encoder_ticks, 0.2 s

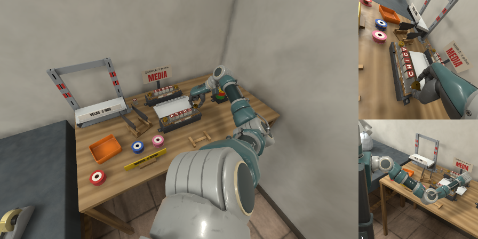R joints -37 49 72 68 84 -82 -64, 187 -703 895, 1 0 -100, 100 5 1, 11, tips 16 30 124, 15 66 125, 7 45 62, -10 43 56, -22 42 51. Torso joints 723. Base. Head -72 47. Camera 75 -83 1445, 22 -65 -73, -95 -32 0
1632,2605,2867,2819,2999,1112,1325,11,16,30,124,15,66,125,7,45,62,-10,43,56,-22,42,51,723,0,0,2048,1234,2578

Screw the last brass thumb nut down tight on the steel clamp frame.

1635,2605,2863,2816,2998,1115,1322,0,16,40,121,17,56,123,7,45,63,-11,42,56,-21,41,52,723,0,0,2048,1235,2578
